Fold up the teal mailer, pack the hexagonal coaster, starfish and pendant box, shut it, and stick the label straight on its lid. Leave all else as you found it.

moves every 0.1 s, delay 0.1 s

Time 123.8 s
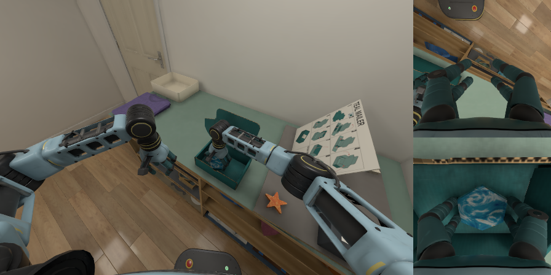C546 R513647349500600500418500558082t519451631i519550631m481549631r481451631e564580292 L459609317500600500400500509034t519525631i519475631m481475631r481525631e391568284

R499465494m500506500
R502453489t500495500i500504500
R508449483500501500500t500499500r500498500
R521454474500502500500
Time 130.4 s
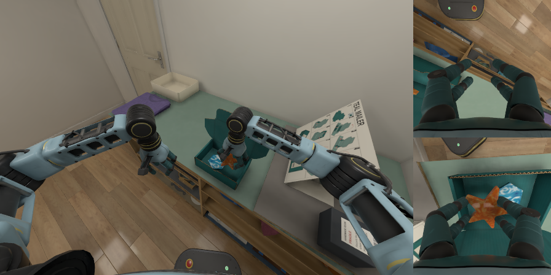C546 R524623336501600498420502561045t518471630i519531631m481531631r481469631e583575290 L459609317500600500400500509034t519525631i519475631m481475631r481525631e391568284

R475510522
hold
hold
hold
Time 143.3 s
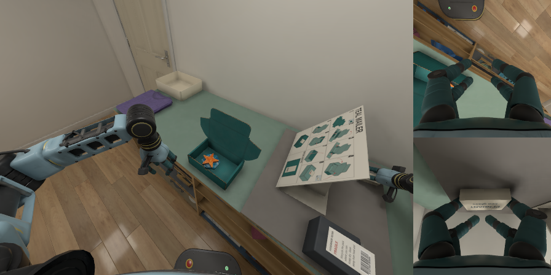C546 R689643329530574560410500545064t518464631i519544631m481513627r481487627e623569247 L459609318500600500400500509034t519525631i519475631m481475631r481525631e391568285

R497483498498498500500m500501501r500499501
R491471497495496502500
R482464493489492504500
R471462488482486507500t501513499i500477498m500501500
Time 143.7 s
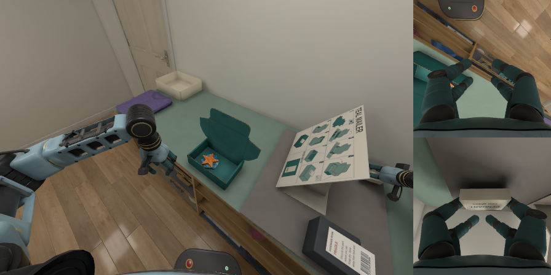C546 R687637329527577558409500542064t518464631i519544631m481514628r481487628e624566245 L458609317499600500400499509034t519525631i519475631m481475631r481525631e390568284

R461463484475481509500t500512499i500478498m500501500r500499500
R463470484475482509500i500479498m500502500r500498500
R475481489483488506500
Rt500513498i500477498m500499500r500500499
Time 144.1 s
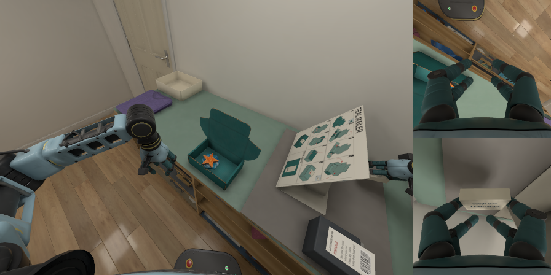C546 R676627324511591540403501525064t518464631i519544631m481515628r481485628e626558241 L459609318500600500400500509034t519525631i519475631m481475631r481525631e391568285

Rt500514498i500476498r500502499
R498498498m500498499
hold
hold
hold
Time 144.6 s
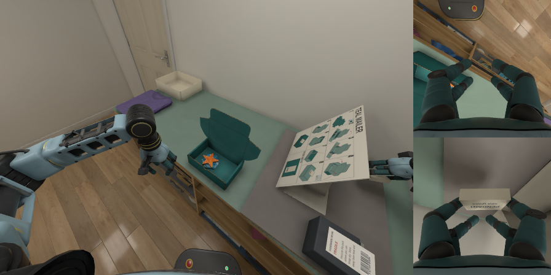C546 R674626323508593537402500522064t518464631i519544631m481514627r481487627e626558242 L458609317500600500400500509034t519525631i519475631m481475631r481525631e391568285

hold
hold
R498499498
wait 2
R499498499
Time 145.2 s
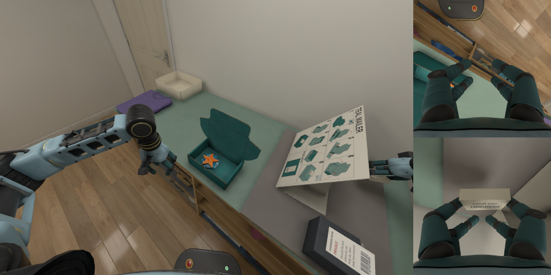C546 R674626323508593537402500522064t518464631i519544631m481514627r481487627e626558241 L459609317500600500400500509034t519525631i519475631m481475631r481525631e391568284

hold
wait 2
R499494499e500494502 L499495499e500495500
R499486499e500486502 L499487499e500488500
R499476499e500478502 L499477499e501479501
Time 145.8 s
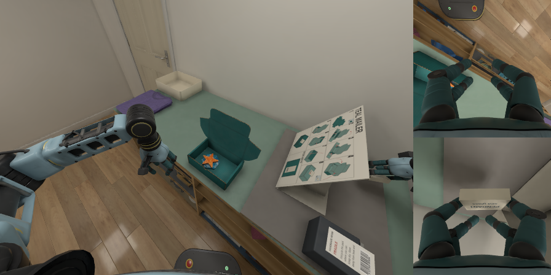C546 R674626323508593537402500522064t518464631i519544631m481514627r481487627e626558241 L459609317500600500400500509034t519525631i519475631m481475631r481525631e391568284

R498469499e500473501 L498470499e501473501
R498465499e500471501 L498466499e501470501
R499465499e500470501 L499466499e501470501
R499467499e500470502 L499468499e501470501
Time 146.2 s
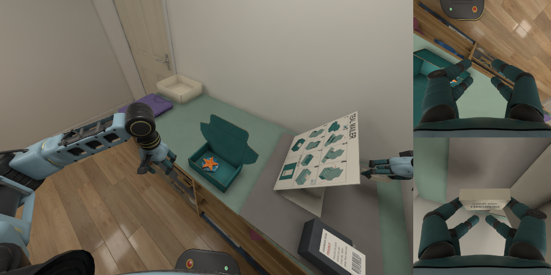C546 R674624323508593537402500522064t518464631i519544631m481514627r481487627e626558241 L458608318500600500400500509034t519525631i519475631m481475631r481525631e391569285

R499473499e500472503 L499473499e500471500
R498481499e499477503 L499481499e500476499
hold
hold
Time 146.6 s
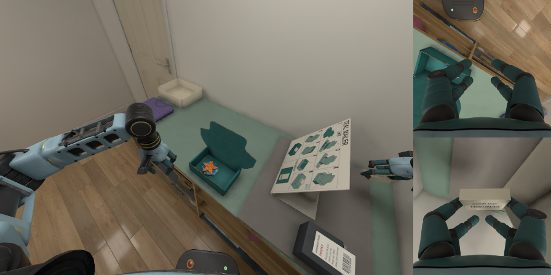C546 R674626323508593537402500522064t518464631i519544631m481514627r481487627e626558241 L458609317500600500400500509034t519525631i519475631m481475631r481525631e391569285

R499498499
hold
hold
B501502497
B502510489
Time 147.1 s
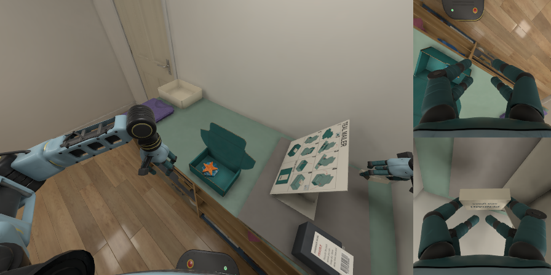C546 R674626323508593537402500522064t518464631i519544631m481514627r481487627e626558242 L459610317500600500400500509034t519525631i519475631m481475631r481525631e391568284

L498500499 B505521476
B508533461
B512543449
B515552439
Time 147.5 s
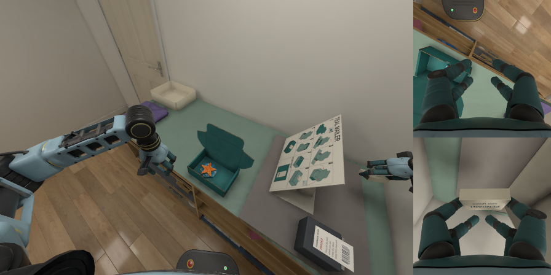C546 R673627324508593537402500522064t518464631i519544631m481514627r481487627e626558244 L457610318499600500400499509034t519525631i519475631m481475631r481525631e390568282

B517558431
B519563425
B520565422
B520565422
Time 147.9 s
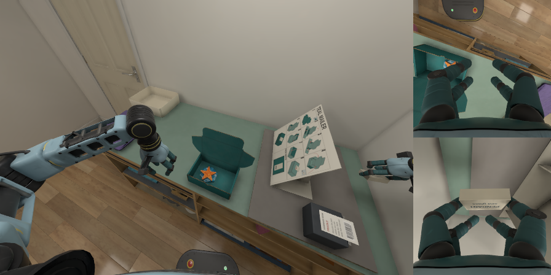C546 R674626324508593537402500522064t518464631i519544631m481514627r481487627e629558245 L458610318500600500400500509034t519525631i519475631m481475631r481525631e392568280

B519562425
B517558431
B514551439
B511542449
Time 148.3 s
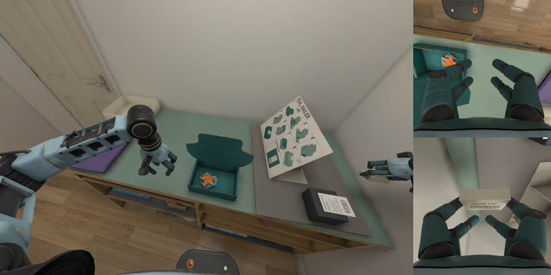C546 R674626323508593537402500522064t518464631i519544631m481514627r481487627e627558242 L459610318500600500400500509034t519525631i519475631m481475631r481525631e392568284

B509532462
B506521476
B502509489
hold
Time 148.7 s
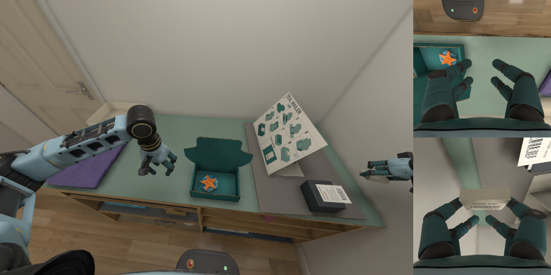C546 R674626323508593537402500522064t518464631i519544631m481514627r481487627e628558241 L459610317500600500400500509034t519525631i519475631m481475631r481525631e392568283

hold
hold
hold
hold
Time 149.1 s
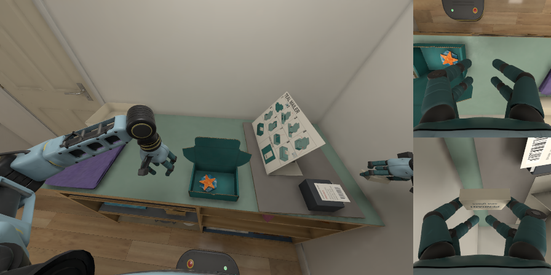C546 R674627323508593537402500522064t518464631i519544631m481514627r481487627e626558242 L458610317499600500400499509034t519525631i519475631m481475631r481525631e390568285

R480498492499487499500
R465500483498473499500
R452501475497462499500
R446501473497459500500
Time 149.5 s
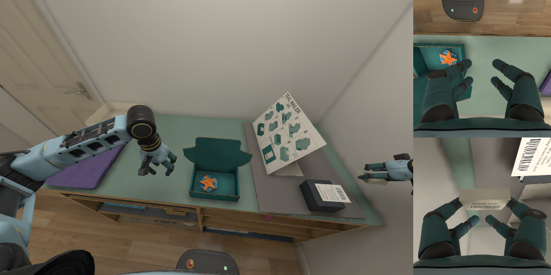C546 R668627320503593536400501505064t518464631i519544631m481514627r481487627e627557238 L459610317500600500400500509034t519525631i519475631m481475631r481525631e391568284

R444500474497458500500
R443501476497458500500
R442501478497459500500
R440501480497462500500
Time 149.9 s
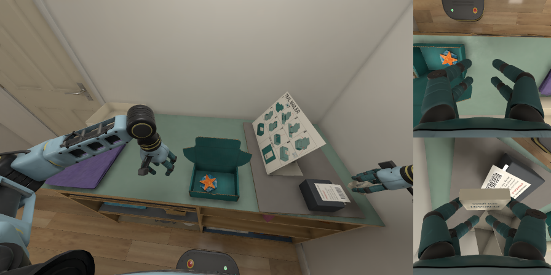C546 R649627313488594531409502459064t518464631i519544631m481514627r481487627e628552229 L458610318500600500400500509034t519525631i519475631m481475631r481525631e391568285

R436500484497467501500
R432499489498473501500
R427499493499477501500
R425500497499481501500
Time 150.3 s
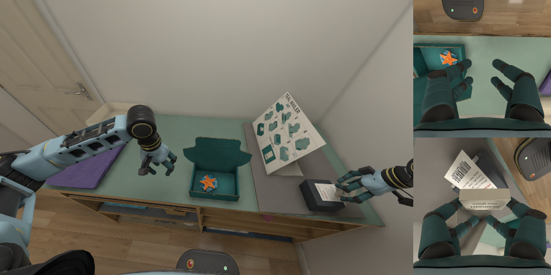C546 R629628308479595523429501429064t518464631i519544631m481514627r481487627e627550224 L459610318499600500400499509034t519525631i519475631m481475631r481525631e391568285

R423501501500482501500
R423503504500483501500
R424505507500483501500
R424507510500484501500
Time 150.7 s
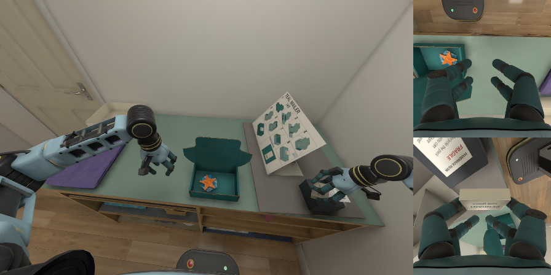C546 R604628308475595517445501416064t518464631i519544631m481514627r481487627e628550226 L459610318500600500400500509034t519525631i519475631m481475631r481525631e391568285

R425509512500484501500
R425510513500484501500e495525544
R426510514500484500500
R427510514500485500500
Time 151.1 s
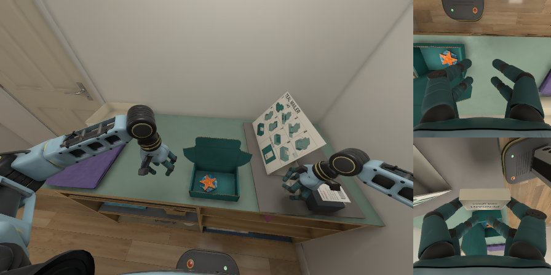C546 R579632312471595512461500408064t518464631i519544631m481514627r481487627e627558237 L459610318499600500400499509034t519525631i519475631m481475631r481525631e391568284

R427511515501486500500
R427512515501487501500
R427512516501487501500
R429512516500488500500
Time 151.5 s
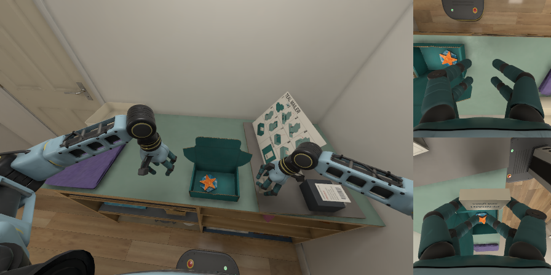C546 R555636317470595507477500403064t518464631i519544631m481514627r481487627e622566254 L459610317499600500400500509034t519525631i519475631m481475631r481525631e391568284

R430511515500490500500
R432512514501492500500e457519546
R434516513e455517541
R439519512
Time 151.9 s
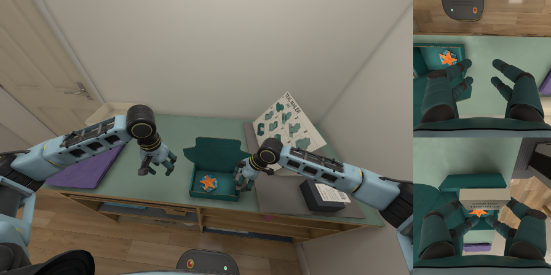C546 R532640322470595503489500401064t518464631i519544631m481514627r481487627e609575271 L459610317499600500400500509034t519525631i519475631m481475631r481525631e391568284

R457515508
R477508504
hold
hold
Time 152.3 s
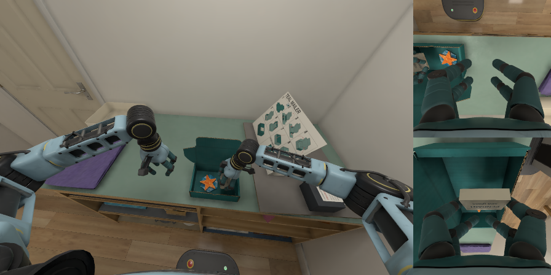C546 R518645325470595503490500401064t518464631i519544631m481514627r481487627e598579280 L459610317500600500400500509034t519525631i519475631m481475631r481525631e392568284

hold
hold
hold
hold
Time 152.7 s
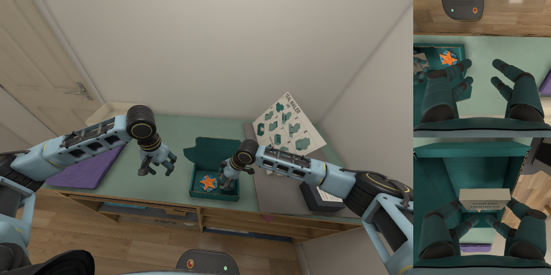C546 R518645325469595504489501401064t518464631i519544631m481514627r481487627e597579280 L459610317500600500400500509034t519525631i519475631m481475631r481525631e391568284

R502500499
R503500499
hold
hold
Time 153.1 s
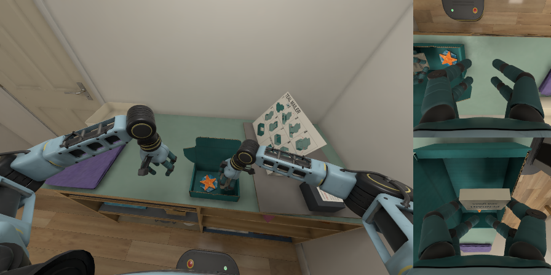C546 R519645325469595504489501401064t518464631i519544631m481514627r481487627e597579280 L459610317500600500400500509034t519525631i519475631m481475631r481525631e391568284

hold
hold
R500514502
R500529505
R500538506
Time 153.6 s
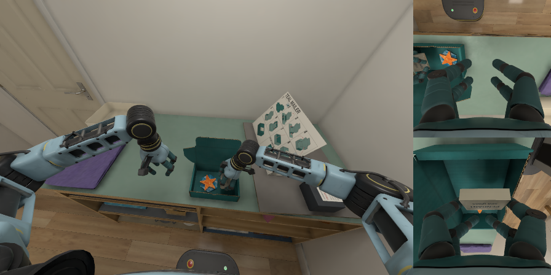C546 R519647326469595504489500401064t518464631i519544631m481514627r481487627e597580280 L459610317500600500400500509034t519525631i519475631m481475631r481525631e391568284

R500537506
R501533504
R501528503
R501523501
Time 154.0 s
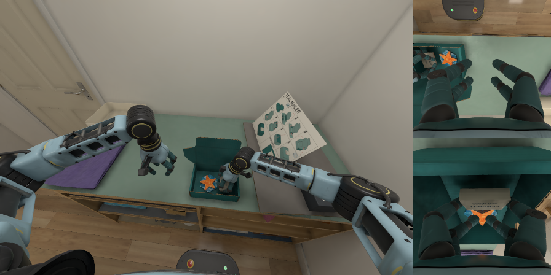C546 R519659328469595503490500401064t518464631i519544631m481514627r481487627e593585280 L459610317500600500400500509034t519525631i519475631m481475631r481525631e391568284

R500518500
R501512499
hold
hold
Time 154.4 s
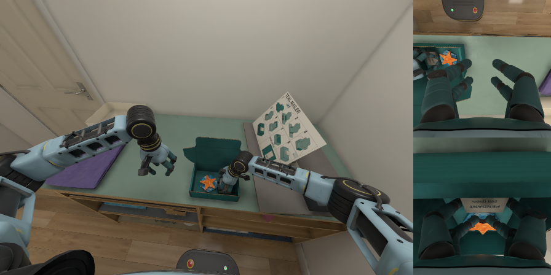C546 R519665328469595503489500401064t518464631i519544631m481514627r481487627e591587279 L459610317500600500400500509034t519525631i519475631m481475631r481525631e391568284

hold
R500499499t500511499i500482499 L501502504504513495500t500496500i500504500m500504500r500494499
Rt500504500i500494500 L502504509508526490500
R500498499t500499500i500501500m500501500r500499500 L502504510512536486500t500496500i500504500m500504500r500494500
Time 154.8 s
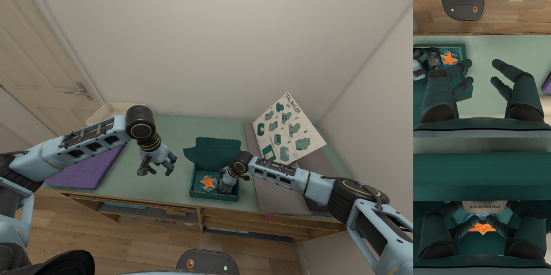C546 R519665328469595504489500401064t518464631i519544631m481514627r481487627e591588279 L459610318502600502401502516031t519523631i519476631m481477631r481523631e391568284

Rt500497500i500503500m500503500r500497500 L501503507513539484500t500496500i500504500m500504500r500495500
R500498499t500495500i500505500m500506501r500494501 L500501503513540484500t500496500i500504500m500504500
R500498499t500484500i500515500m500529504r500471504 L500500502513540483500t500499500i500501500m500501500r500499500
R500497499t500487500i500513500m500529504r500470504 L500501504514540484500t500496499i500508498m500507498r500492498
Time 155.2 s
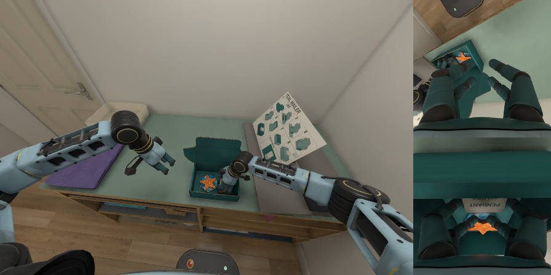C546 R519665328469595504489501401072t518460631i519548631m481517628r481483628e591587279 L460612321523597510419513557021t519518631i519481631m481481631r481517631e385566275

R500495499t501494500i500506500m500526503r500474503 L501502508514540483500t500499500i500502500m500502500r500500501
R500482497t501501500i500497500m500514500r500485500 L503505518514539484500t500495499i500508498m500508498r500492498
R501466495i500492500 L505508529513539484500t500501501i500498501m500498501r500502501
R505450492i500491500m500504500 L508513543513538484500t500501501i500499501m500498501r500503500
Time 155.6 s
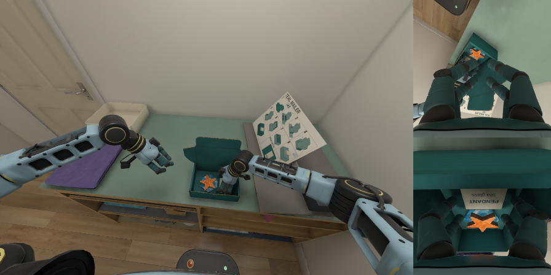C546 R519662328469595504489501401089t519451631i519556631m481545631r481455631e592587280 L461613325544589508456514589014t519515630i519485630m481486630r481513630e380564268

R511441489t500501500i500494500m500502500r500498500 L511517554512536485500
R521437487e530470493 L513521565511533486500e542531547
R532437486 L515521566510529488500
R543438487499499499500 L512515548508519492500
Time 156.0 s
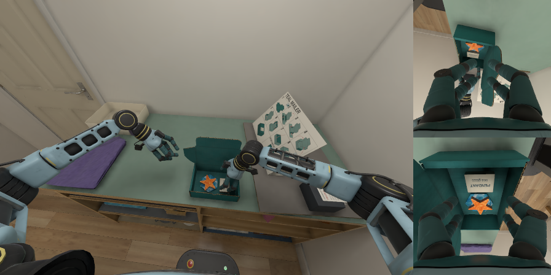C546 R523643325469595505489502401081t519452631i519549631m481548631r481452631e600580278 L464618343561579497498506600017t519517631i519483631m481483631r481517631e388573277

R550439490 L508508525505510496500
R553441496498499498500
R552444505
R546452520498500498500
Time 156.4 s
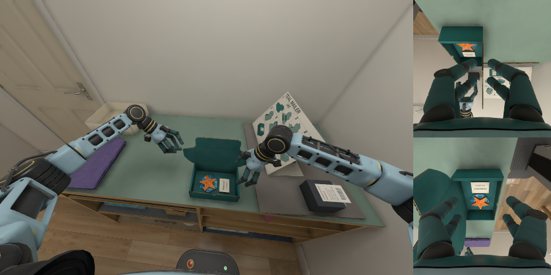C546 R538623323471595505489502401081t519452631i519549631m481548631r481452631e611569270 L466621352564576492511501599017t519517631i519483631m481483631r481517631e398577287

R537464536499500498500
R521483551499500497500
R507499557
R499506543
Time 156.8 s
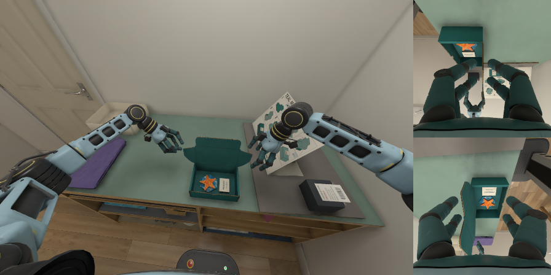C546 R550612335472596503489500401081t519452631i519549631m481548631r481452631e613564271 L466621353564576493511500599017t519517631i519483631m481483631r481517631e398577287

R497505523500500498500
hold
L501498497
R501499498
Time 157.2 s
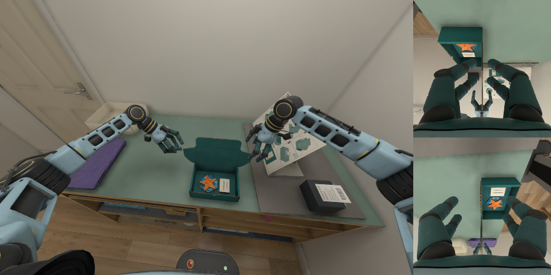C546 R549614343474597502490500401081t519452631i519549631m481548631r481452631e606565278 L466622352564576493511500599017t519517631i519483631m481483631r481517631e398577286

hold
hold
hold
L501500499
